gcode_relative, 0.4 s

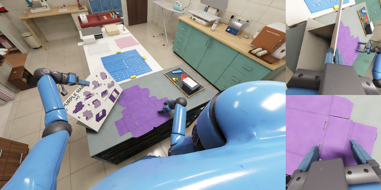R 445 -375 20, 46 23 -86, 46 -89 0, 94. L 715 111 278, 12 -69 -71, -60 -62 50, 7. Base. Camera 97 -29 817, 54 -25 -80, -42 -91 0

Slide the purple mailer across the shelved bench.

T1 G91 G1 X-15.3 Y-25.8 Z0.0 A0.0 B0.0 C-1.6 S94.0
T2 G91 G1 X0.0 Y0.0 Z0.0 A0.0 B0.0 C0.0 S4.3
